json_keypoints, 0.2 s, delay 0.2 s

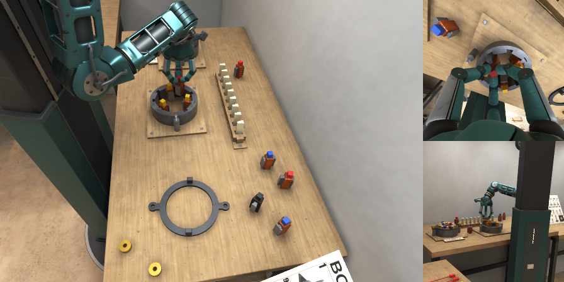R 164 221 111, -5 0 -100, 26 -97 -2, 10, tips 0 -14 151, 11 6 150, -12 7 152. Base. Camera 316 -465 665, -3 62 -78, 99 11 5
{"arm": {"points": [169.5, 220.6, 230.6, 160.1, 235.8, 110.9, 167.9, 206.4, 110.4], "thumb": [0.0, -14.2, 151.4], "index": [10.9, 6.3, 150.3], "middle": [-11.9, 6.9, 151.6]}, "base": [0.0, 0.0, 0.000]}

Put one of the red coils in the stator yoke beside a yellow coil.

{"arm": {"points": [169.8, 222.0, 202.3, 161.1, 230.4, 82.5, 166.2, 211.1, 82.4], "thumb": [-1.0, 6.8, 138.4], "index": [-8.2, -4.7, 137.4], "middle": [13.0, -11.1, 131.6]}}
